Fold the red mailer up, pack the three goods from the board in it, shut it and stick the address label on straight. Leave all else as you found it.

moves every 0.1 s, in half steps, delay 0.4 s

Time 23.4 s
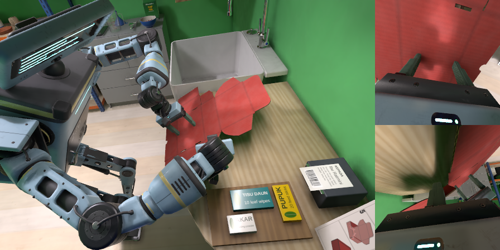C544 R506649375505571570401511495000e438623300 L479664412551586501414551500079e447596486

R508514562497504479500e513504522
R513524548498502489500e515506524
R514526534499500496500
R517528523
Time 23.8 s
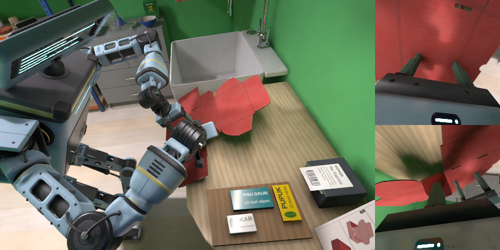C544 R501642385526569567407537498000e435622294 L479664412551586501414551500079e447596486

R517528516
R513520507
hold
hold
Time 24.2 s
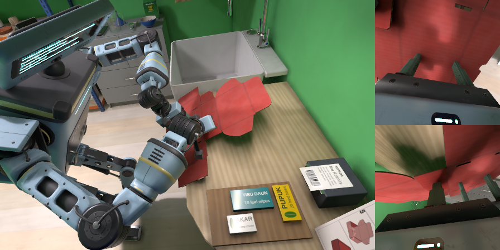C544 R503647394532568566410544498000e438624299 L479664412551586501414551500079e447596486

hold
R494490490
R487476476501500502500
R487470452504500509500
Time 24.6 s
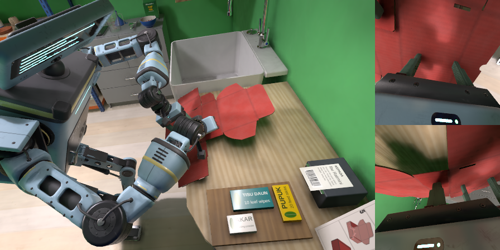C544 R505649396532568566410544498000e439625302 L479664412549587501413549500078e447596486

R493474435506500518500
R513482423517502523500
R532490419529508526500
R547496417539514526500e475518477
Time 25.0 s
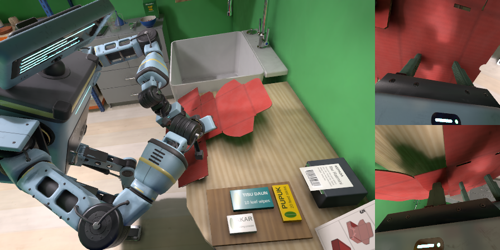C544 R502645393531568567410543498000e438624299 L479664412550587501413550500078e447596486

R556500423543516525500
R559510444545514519500
R559520467549510512500
R564532489552506507500
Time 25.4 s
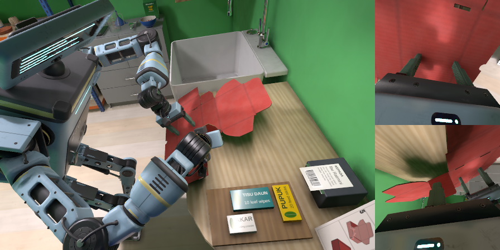C544 R506641376523561576404527508000e432624292 L479664412550586501414550500078e447596486

R565538505551506502500
R552534525539504501500
R538522540525502500500
R531510559
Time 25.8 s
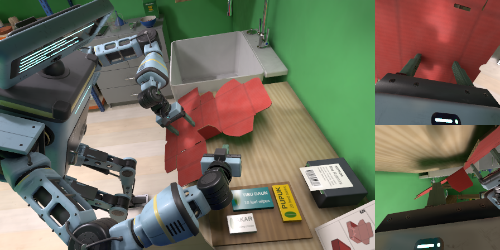C544 R518643365524534591403510522000e430632294 L479664412550586501414550500078e447596486

R526504570502502500500
R521502567
R516504553
R509504529
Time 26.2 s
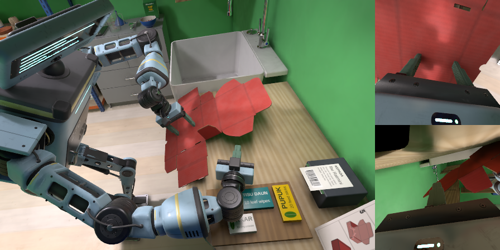C544 R527649371526510596403503526000e436640310 L479664412550586501414550500078e447596486

hold
hold
hold
hold
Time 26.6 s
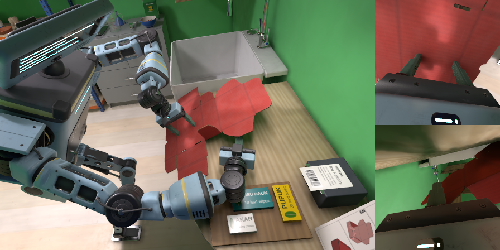C544 R531649384527510596404503526000e440639319 L479664412550586501414550500078e447596486

hold
R504502499
R506504499
hold
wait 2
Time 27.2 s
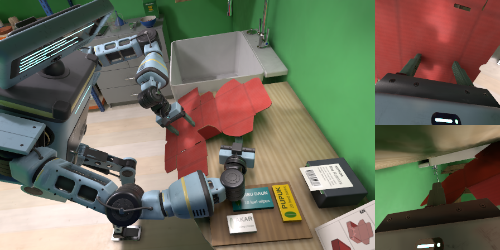C544 R531649384527510596404503527000e440639320 L479664412550586501414550500078e447596486

R498484500
R494468499e495494472 L504524501499500504500
R494472499 L504524501499500512500
R498488500 L504526501499500522500
L504526501498500533500
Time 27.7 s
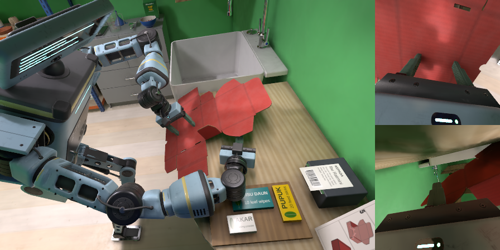C544 R531649384527510596404503527000e441639321 L479664412550586501414550500078e447596486

R500500500498498500500 L504526501497500536500
R492498500 L504524501497500538500
R485494501498494501500 L503524503497500538500e502514492
R476494498497488503500 L501524502497500538500e503516486
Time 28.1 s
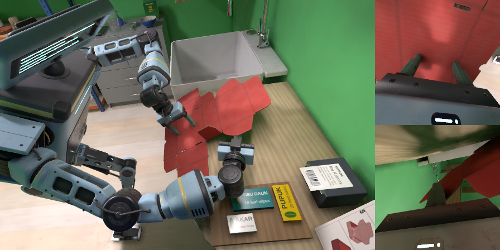C544 R530644384527510596404503527000e440638316 L479664412543590502410543500078e447596486

R466486498495482503500 L501522502497500536500e504522484
R445476499491476504500 L502520500498500524500e503522488
R428460499487472503500 Le501514496
R431466497487476503500
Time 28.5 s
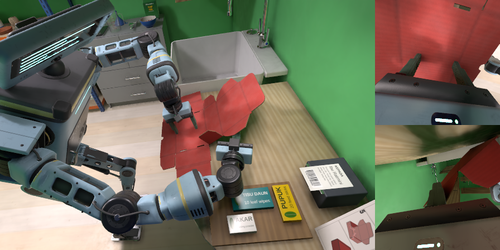C544 R528644384525512596403503525000e439638315 L479665412517598501402517499078e448597485

R443480498489480503500
R461492499491486504500
R482496500
R520506503498506500500
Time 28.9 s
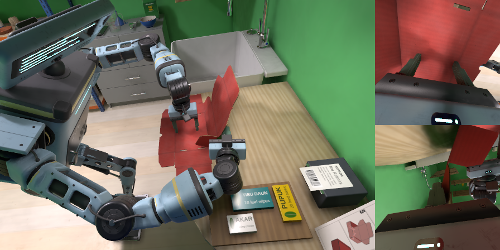C544 R516638384509518598400502508000e438635309 L479666412500600500400500500079e448599483

R555518503499516496500
R582538503498524493500
R594556504498530493500
R587570505494528492500
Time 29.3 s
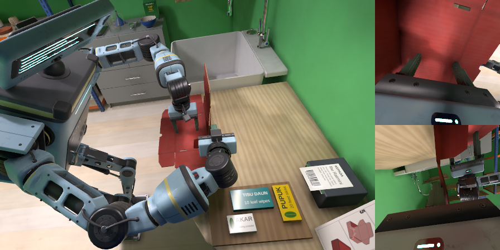C544 R507635383499525597400500499000e437633304 L479666412500600500400500500079e448599483

R569574503491522494500
R549568502491514496500
R533560500490506500500
R522546501490502500500
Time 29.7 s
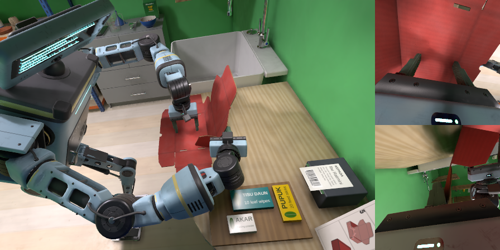C544 R522641384515526595401504514000e440634311 L479666412500600500400500500079e448599482

R513536497490500500500
R501518478
R492500455e490498458
R483486434498500501500
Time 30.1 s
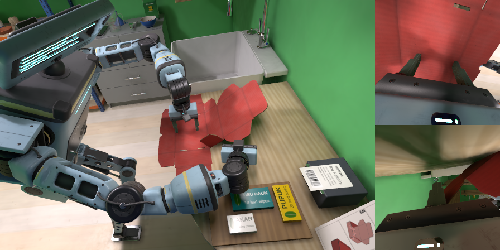C544 R533655384525531592403509523000e444634321 L479666412500600500400500500079e448599482

R473474425496498501500
R459460430493492502500
R446446444491488504500
R440436450488486505500
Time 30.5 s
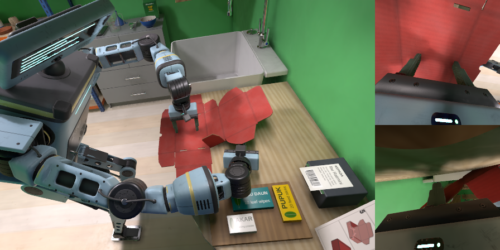C544 R533659379525535590403510523000e444633320 L479666412500600500400500500079e448599482

R442440453488488505500
R454450462490490506500
R465466473493492504500
R482482487
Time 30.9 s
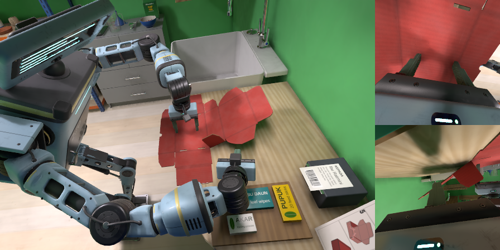C544 R524650365520540589402509518000e437631304 L479666412500600500400500500079e448599482

R497494495
hold
R502502500500498500500
R502502500
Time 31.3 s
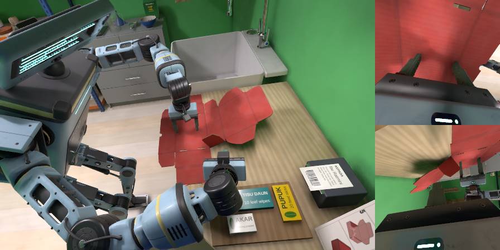C544 R513639357513547587401507511000e433625293 L479666412500600500400500500079e448599482

hold
hold
hold
hold
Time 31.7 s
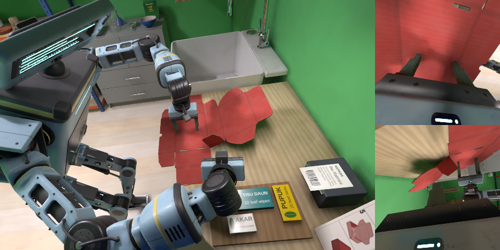C544 R513638357512548587401507510000e432625293 L479666412500600500400500500079e448599482

hold
R502500500
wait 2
R500502500
hold
R498504500 L500514502
R481508502502502500500 L501504502
